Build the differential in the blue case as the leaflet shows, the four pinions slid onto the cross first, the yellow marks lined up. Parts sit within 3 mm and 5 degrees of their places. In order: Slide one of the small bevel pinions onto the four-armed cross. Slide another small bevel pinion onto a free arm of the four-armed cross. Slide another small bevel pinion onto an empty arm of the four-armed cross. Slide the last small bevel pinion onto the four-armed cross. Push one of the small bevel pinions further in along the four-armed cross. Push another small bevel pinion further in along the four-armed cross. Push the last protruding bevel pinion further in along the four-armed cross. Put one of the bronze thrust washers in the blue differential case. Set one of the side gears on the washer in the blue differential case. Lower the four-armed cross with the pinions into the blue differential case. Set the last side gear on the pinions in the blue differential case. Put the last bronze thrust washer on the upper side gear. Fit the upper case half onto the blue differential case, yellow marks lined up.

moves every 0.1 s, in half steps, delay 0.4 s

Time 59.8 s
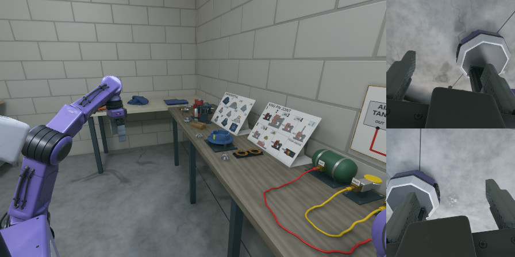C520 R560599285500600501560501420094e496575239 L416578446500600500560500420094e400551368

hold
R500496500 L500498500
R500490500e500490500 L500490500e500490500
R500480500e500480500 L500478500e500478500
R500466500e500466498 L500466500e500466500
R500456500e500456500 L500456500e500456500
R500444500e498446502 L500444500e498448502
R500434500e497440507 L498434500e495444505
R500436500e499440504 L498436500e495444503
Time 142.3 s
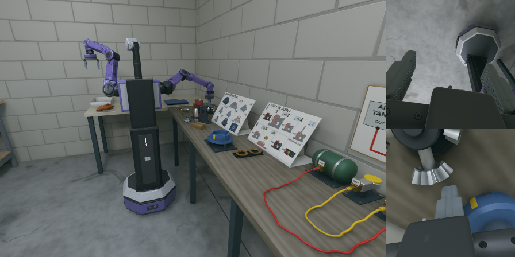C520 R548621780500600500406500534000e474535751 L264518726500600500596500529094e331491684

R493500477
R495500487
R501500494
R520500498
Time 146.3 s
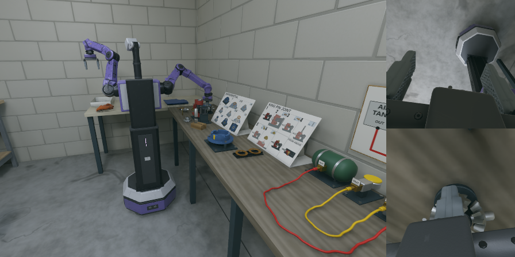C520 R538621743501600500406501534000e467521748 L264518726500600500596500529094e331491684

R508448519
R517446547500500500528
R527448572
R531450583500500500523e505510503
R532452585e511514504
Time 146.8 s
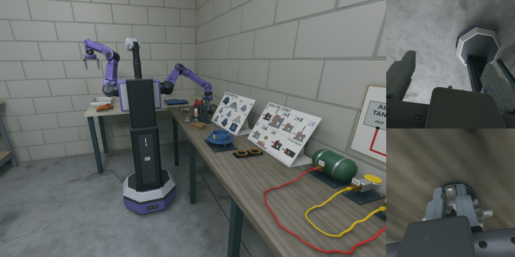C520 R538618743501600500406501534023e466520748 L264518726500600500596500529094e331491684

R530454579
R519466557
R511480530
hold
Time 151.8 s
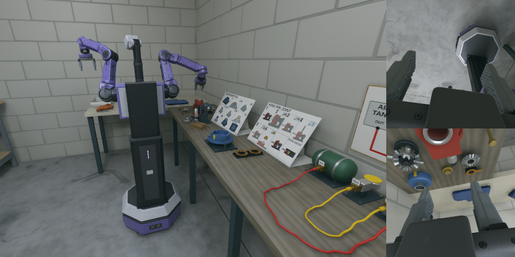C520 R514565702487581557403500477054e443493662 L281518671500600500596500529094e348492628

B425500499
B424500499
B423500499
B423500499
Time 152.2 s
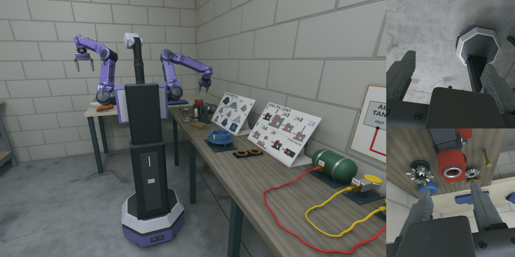C520 R523565674487581557403500477054e452493633 L290518643500600500596500529094e356492600

B423500499
B423500499
B423500499
B424500499
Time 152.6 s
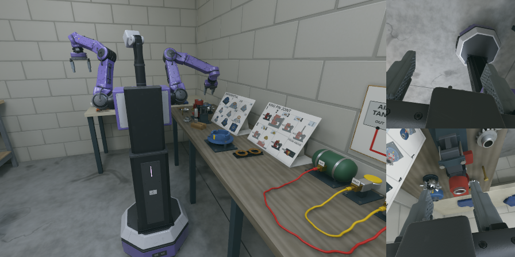C520 R532565643487581557403500477054e461493602 L299518612500600500596500528094e366492569

B425500499
B426500500
B428500500
B430500499
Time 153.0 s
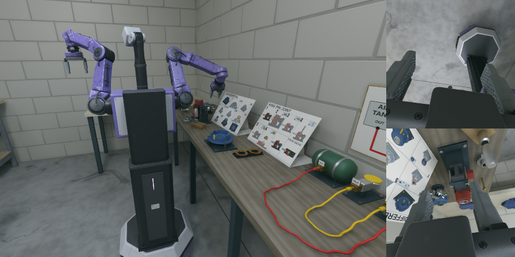C520 R542565611487581557403500478054e470493571 L308518581500600500596500528094e375492538

B432500499
B434500499
B437500499
B440500499
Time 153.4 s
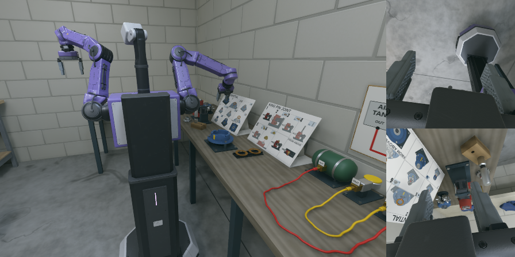C520 R551565581487581557403500478054e479493541 L317518551500600500596500528094e384492508

B444500499
B447500500
B451500500
B455500500
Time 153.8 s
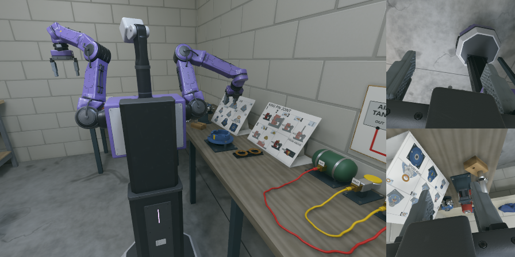C520 R559565553487581557402500478054e487493514 L325518524500600500596500528094e392492481

B459500499
B463500499
B467500499
B471500500
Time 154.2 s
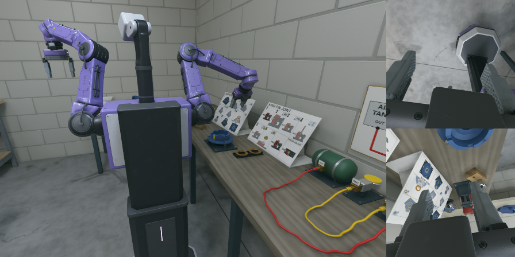C520 R565565531487581557402500478054e493493492 L332518502500600500596500528094e398492459

B476500500
B481500500
B486500500
B491500500
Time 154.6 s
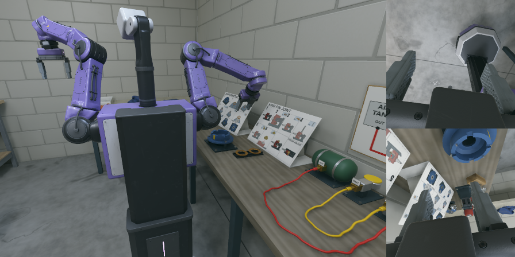C520 R570565516487581557402500478054e498493476 L336518487500600500596500527094e402492444

B496500500
hold
hold
hold
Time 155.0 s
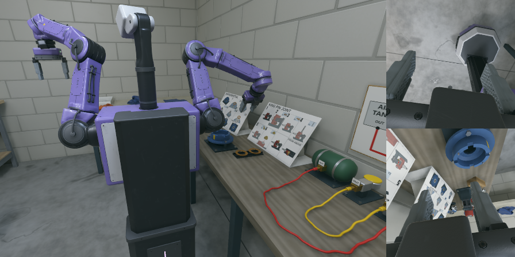C520 R572565507487581557402500478054e500493468 L339518479500600500596500527094e405492436

hold
hold
R503532497
R507566494
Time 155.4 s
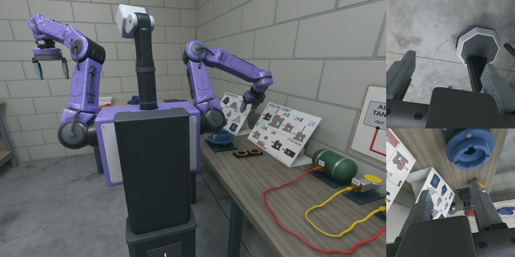C520 R573565507487581557402500478054e501493467 L339518478500600500596500527094e405492435

R510604491e552510541
R512624491500498500500e567516552
R512636491e581524560
R512640491e591530557
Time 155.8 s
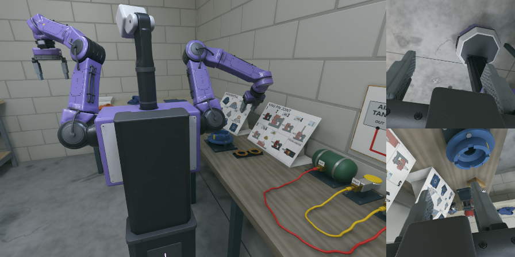C520 R573566506487581557402500478054e501493467 L339518478500600500596500527094e405492435

R512640489500500500500e599538556
R510636490e602546551
R508618492e589546541
R505592495e569540532
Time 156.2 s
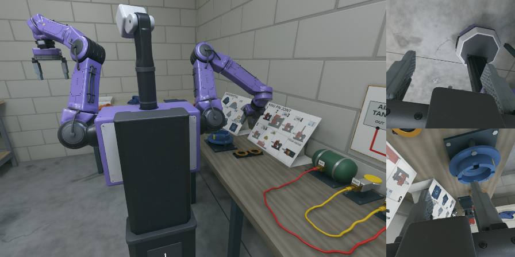C520 R575584505487581557403500477054e511495475 L339518478500600500596500527094e405491435

R501556496
R500526498
R498508498
hold
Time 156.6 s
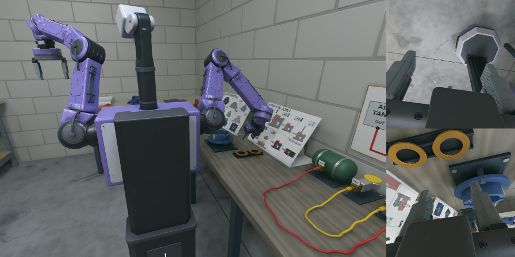C520 R576607504486581557403499477054e528501484 L339518478500600500596500527094e405491435

hold
hold
R490522519500502500460
R480546537500502500460
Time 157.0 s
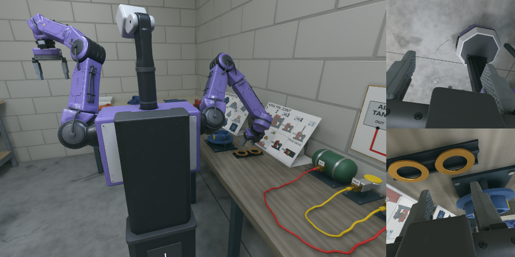C520 R577614504487581557403500477054e533505486 L339518478500600500596500527094e405491435

R472566549500504500472
R472572549e517536529
R481564535e518536527
R490552519e519532522
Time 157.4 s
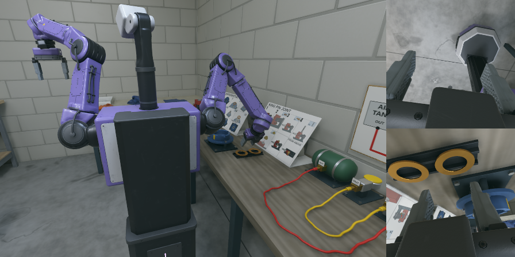C520 R576615504487581557403500478040e533505486 L339518478500600500596500527094e405491435

R495536505
R498522500
R500512500
R500506500500500500520
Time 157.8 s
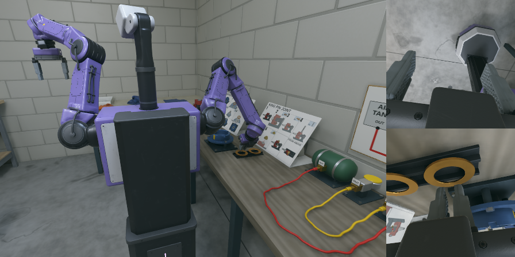C520 R572626512488581558402500479012e536510490 L339518478500600500596500527094e405492435

R500504500
R500504500
hold
hold
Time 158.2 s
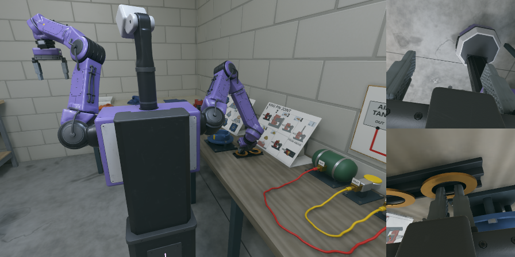C520 R571631513488581558402500479012e538513492 L339518478500600500596500527094e405492435

hold
hold
hold
R500472500
R498440502500496500500
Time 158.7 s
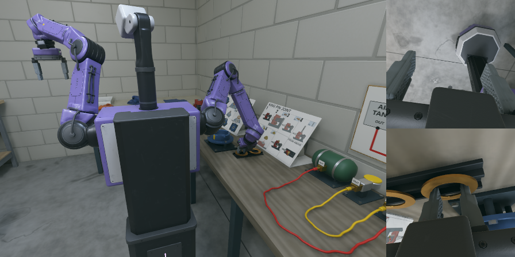C520 R571631513488581558402500479028e539514492 L339518478500600500596500527094e405492435

R494402508500486500500e434444470
R485382514500474500500e423442466
R478374521500464500500e422446462
R476376528500460500500e430452461
R472392539500458500500e443464464
R465408553500458500500e453474472
